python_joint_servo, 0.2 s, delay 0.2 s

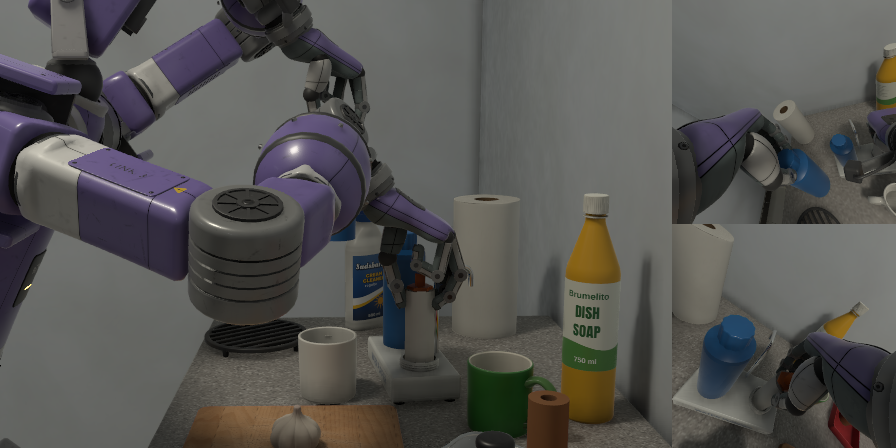R joints 102 38 -67 120 44 -98 74, 524 -88 120, 2 1 -100, 100 -7 2, 25, tips 15 25 124, 24 66 125, 6 65 125, -10 43 56. L joints 155 30 -85 119 91 -109 109, 434 69 311, -1 0 -100, -91 -42 1, 24, tips 16 -26 124, 24 -66 126, 7 -65 125, -10 -43 55. Torso joints 354. Base. Camera 365 -1027 371, 6 98 -17, 100 -6 -1
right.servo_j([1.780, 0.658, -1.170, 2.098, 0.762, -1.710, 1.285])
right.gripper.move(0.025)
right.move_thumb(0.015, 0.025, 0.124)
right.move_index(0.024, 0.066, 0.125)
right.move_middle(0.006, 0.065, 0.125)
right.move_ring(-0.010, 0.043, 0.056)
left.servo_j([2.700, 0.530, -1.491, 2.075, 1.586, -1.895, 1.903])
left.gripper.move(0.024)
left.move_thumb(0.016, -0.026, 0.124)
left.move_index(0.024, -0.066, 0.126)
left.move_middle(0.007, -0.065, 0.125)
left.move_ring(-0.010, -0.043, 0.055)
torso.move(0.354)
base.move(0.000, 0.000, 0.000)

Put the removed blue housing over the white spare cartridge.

right.servo_j([1.772, 0.658, -1.175, 2.096, 0.764, -1.709, 1.283])
right.gripper.move(0.012)
right.move_thumb(0.015, 0.024, 0.124)
right.move_index(0.024, 0.065, 0.125)
left.servo_j([2.701, 0.529, -1.491, 2.072, 1.586, -1.895, 1.900])
left.gripper.move(0.009)
left.move_thumb(0.018, -0.048, 0.117)
left.move_index(0.022, -0.051, 0.121)
left.move_middle(0.006, -0.057, 0.122)
left.move_ring(-0.010, -0.042, 0.056)
